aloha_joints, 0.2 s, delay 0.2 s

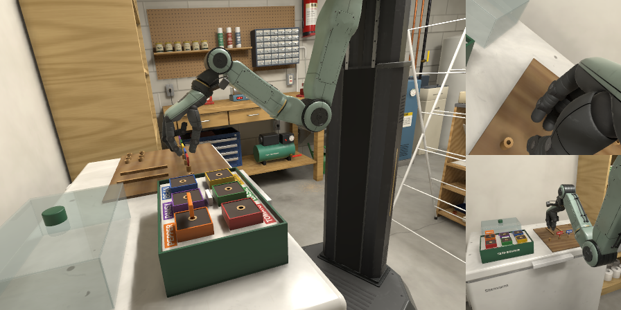R joints 31 9 120 2 -92 -3, 533 -237 100, 0 0 -100, 89 -45 1, 18, tips 20 38 149, 30 75 150, 9 75 150, -14 48 79. Torso joints 678. Base. Camera 915 393 297, -63 -71 -30, -73 68 -8
[0.535, 0.150, 2.098, 0.038, -1.597, -0.049, 0.16, 0.020, 0.038, 0.149, 0.030, 0.075, 0.150, 0.009, 0.075, 0.150, -0.014, 0.048, 0.079, 0.678, 0.000, 0.000, 0.000]

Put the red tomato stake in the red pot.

[0.670, 0.134, 2.067, 0.116, -1.561, -0.159, 0.16, 0.020, 0.038, 0.149, 0.030, 0.075, 0.150, 0.009, 0.076, 0.150, -0.014, 0.048, 0.079, 0.678, 0.000, 0.000, 0.000]
